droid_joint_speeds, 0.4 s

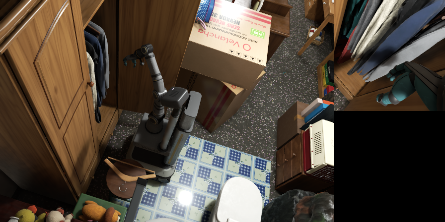R joints 19 -3 -22 53 23 100 -35, 340 -151 1120, -1 -4 -100, 100 6 -2, 47, tips 13 9 105, 18 68 106, 3 69 105. Torso joints 301. Camera -18 1048 2543, 1 -55 -84, -95 -26 16

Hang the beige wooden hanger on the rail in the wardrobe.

[-0.22, -0.45, 0.62, 0.80, -0.79, -0.47, 0.14, 0.66, 0.002, 0.028, -0.005, 0.000, -0.023, -0.005, 0.000, -0.010, -0.002, 0.000]
